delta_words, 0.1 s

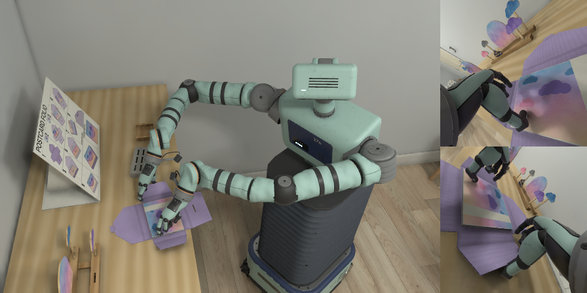R -226 1102 971, -6 99 -12, -44 -13 -89, 39, tips 11 4 96, 13 75 97, 5 37 62. L -139 1094 821, -8 99 -11, 55 14 82, 38, tips 12 -5 96, 13 -74 97, 5 -36 63. Base. Camera 1911, 2 67 75, 100 -3 0

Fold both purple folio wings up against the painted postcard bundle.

R right 1 down 3 near 6 tipaway 0 close 1t504501500i500500500m500500500 L up 2 near 1 tipaway 0 open 4t503504501i500500500m500500500 B500500500
